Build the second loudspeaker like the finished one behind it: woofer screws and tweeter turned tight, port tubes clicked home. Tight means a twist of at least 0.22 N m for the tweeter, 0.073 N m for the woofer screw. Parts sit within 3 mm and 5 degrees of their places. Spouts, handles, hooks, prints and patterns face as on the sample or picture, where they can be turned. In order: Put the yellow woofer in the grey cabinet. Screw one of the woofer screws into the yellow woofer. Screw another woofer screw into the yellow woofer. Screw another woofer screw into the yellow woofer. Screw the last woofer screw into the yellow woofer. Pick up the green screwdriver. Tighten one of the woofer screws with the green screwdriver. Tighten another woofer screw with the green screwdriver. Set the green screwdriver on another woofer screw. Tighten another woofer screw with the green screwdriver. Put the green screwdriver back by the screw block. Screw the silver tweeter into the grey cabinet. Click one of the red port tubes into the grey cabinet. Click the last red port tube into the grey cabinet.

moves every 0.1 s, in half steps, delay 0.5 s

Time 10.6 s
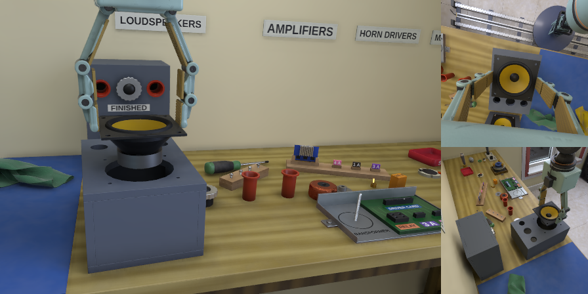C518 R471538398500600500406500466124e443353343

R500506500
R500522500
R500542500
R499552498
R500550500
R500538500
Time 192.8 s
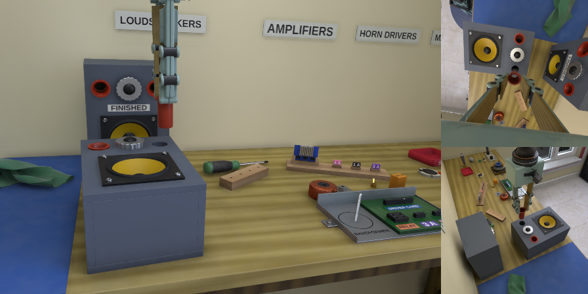C518 R476531432502600501466500594038e443361357

hold
hold
hold
hold
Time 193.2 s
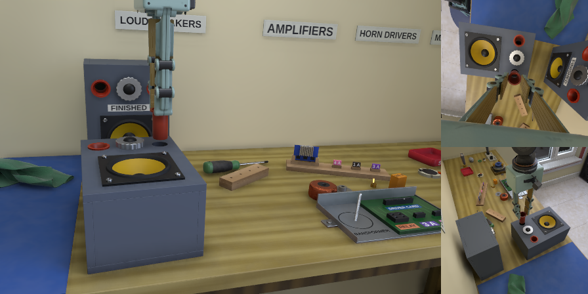C518 R475537432500600500466500594038e444363361

hold
R500508500
R500518500
R501528502
R501534502
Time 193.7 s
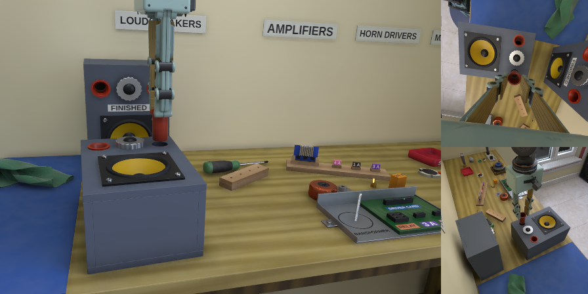C518 R475538432500600500466500594038e445363361

R500542500
R500550500
R500542500
R500530500
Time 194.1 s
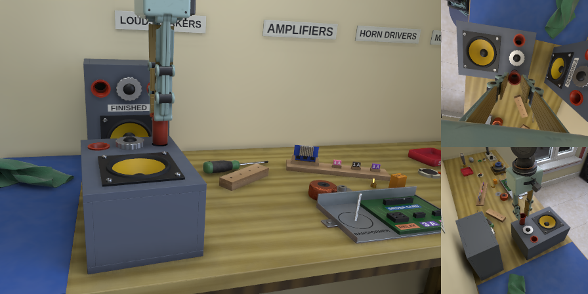C518 R475540432500600500466500594038e445364362

R500520500502500499500
R500516500
hold
R501504502
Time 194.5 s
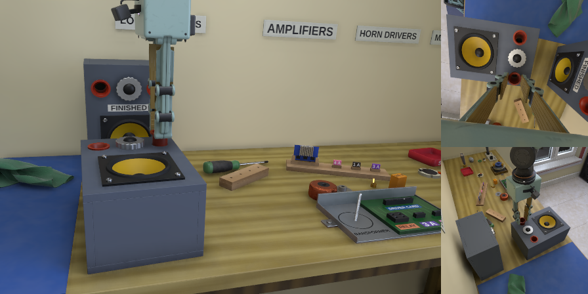C518 R475550432500600500466500594038e447369368

hold
hold
R501504502502500499509
hold
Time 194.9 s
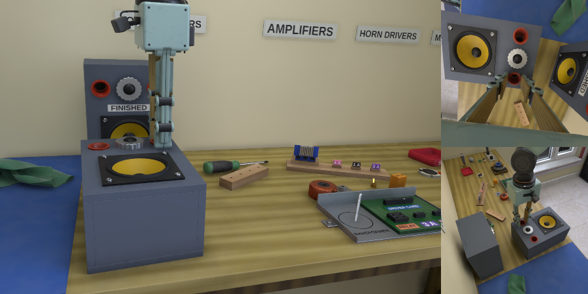C518 R475553432500600500466500594038e449371371

hold
R502504499500500500500
R500502500
R500494500
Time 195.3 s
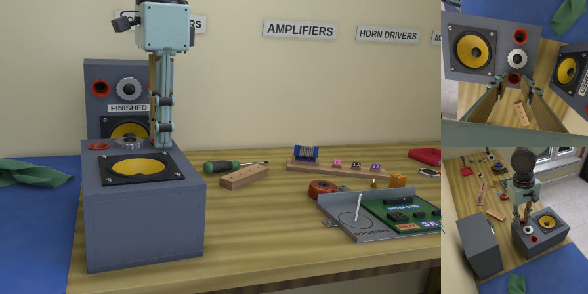C518 R475553432500600500466500594038e449371371

R499490498500500500490
R499490498500500500473
hold
hold
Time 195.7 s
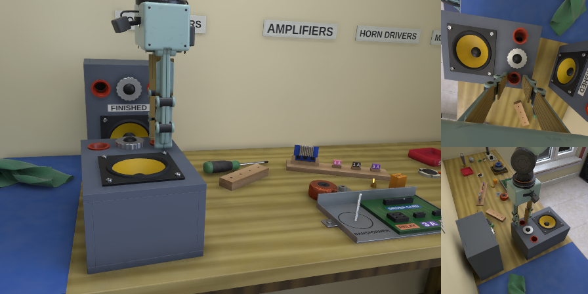C518 R475553433500600500466500594047e449371371

R501504502
R501508502
R500514500
R500520500
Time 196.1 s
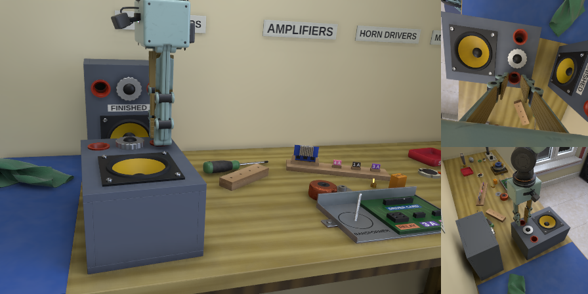C518 R474552432500600500466500594030e448371370

R500530500
R500540500
R500546500
hold
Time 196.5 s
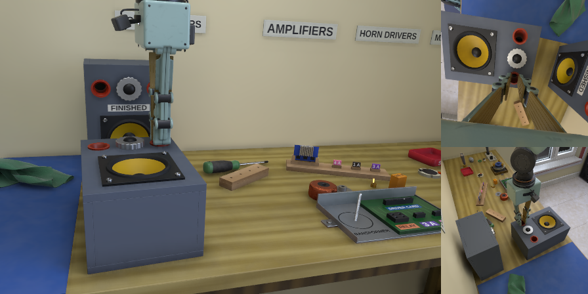C518 R475552433500600500466500594021e448371370

hold
R501502504
hold
R501504502
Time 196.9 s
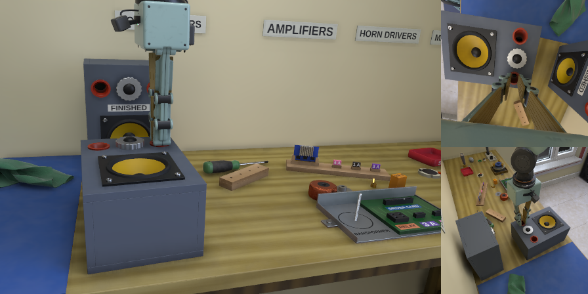C518 R474553433500600501466499594021e449371371

hold
hold
R500506500
R499506498
R499504496
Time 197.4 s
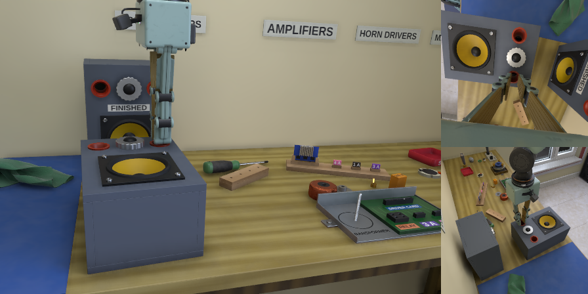C518 R475552433500600500466500594021e449371371

R499502496500500500527
R499500496
hold
hold
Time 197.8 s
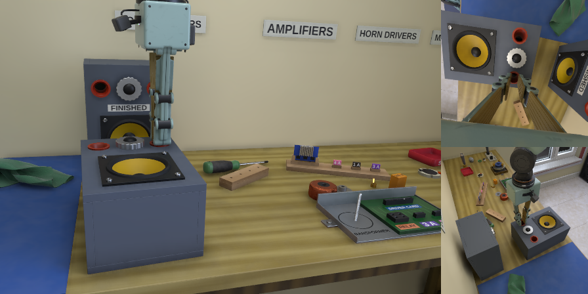C518 R475553433500600500466500594021e449371371

R500500500
R500498500
hold
hold
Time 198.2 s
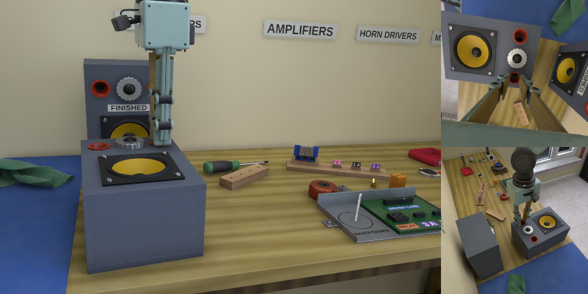C518 R475553432500600500466500594037e448371370

R500502500
R500506500
R500510500500500500489
R500508500
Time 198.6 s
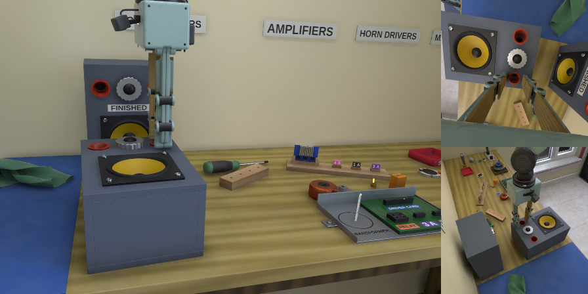C518 R474553432500600500466500594048e448371370

hold
hold
hold
hold
hold
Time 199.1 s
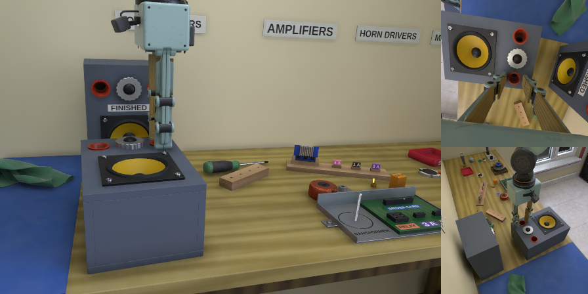C518 R474553432500600500466500594048e449371371

hold
R498502501
R498500501
R500498500
hold
hold
R498498501500500500511
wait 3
R500496500
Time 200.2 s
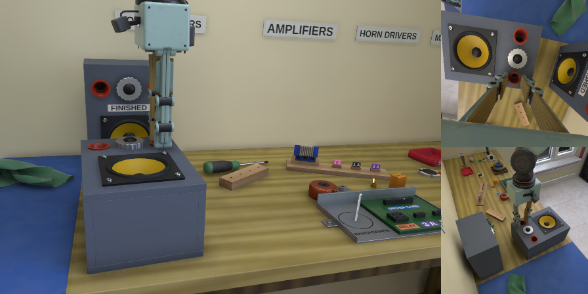C518 R475553432500600500466500594038e449371371

R500486500
R500472500
R500462500
R501446497
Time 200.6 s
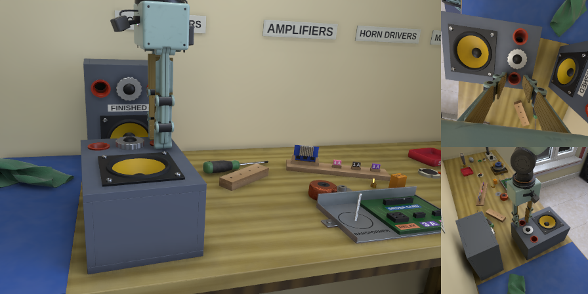C518 R474553432500600500466500594050e448371371

R504424492500500500500
R504406482
R508400469
R511408464
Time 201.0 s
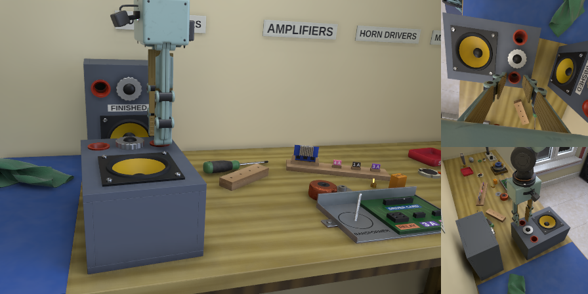C518 R474550432500600500466500594050e448369369

R511424466
R508446474
R504468482
R503484490
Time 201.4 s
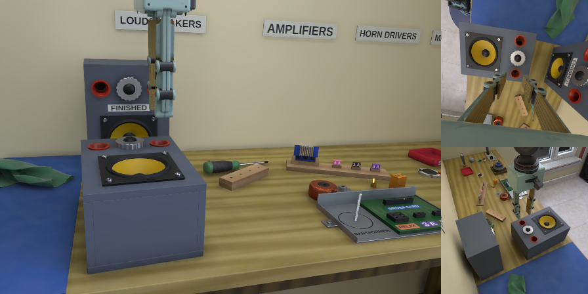C518 R475534430500600501466499594050e444361358

R501496497
hold
hold
R500500500
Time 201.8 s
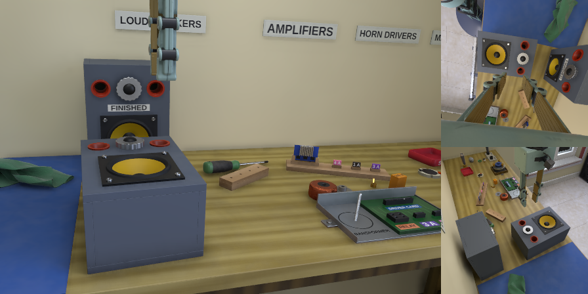C518 R477518424500600502466499594050e440353344

hold
hold
hold
hold
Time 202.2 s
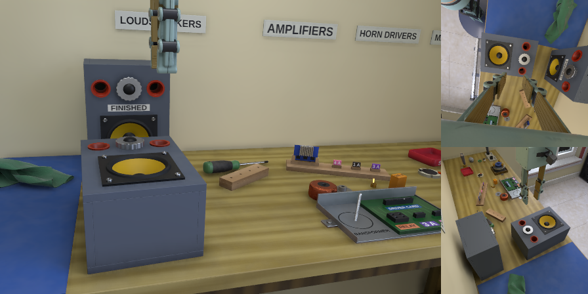C518 R477516422500600501466500594050e440352343

hold
hold
hold
hold
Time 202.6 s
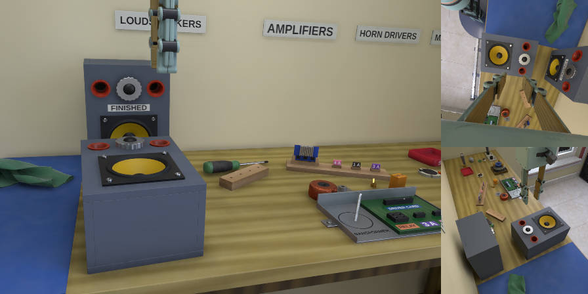C518 R477515423500600500466500594050e440352343

hold
hold
hold
hold
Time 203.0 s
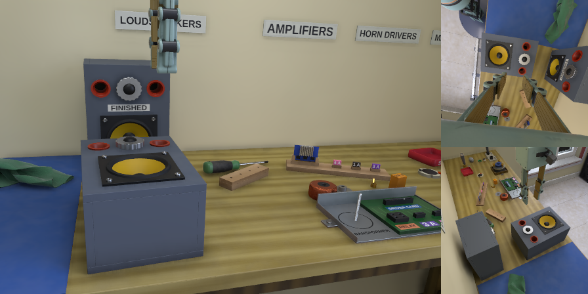C518 R477515423500600500466500594050e440352343

done
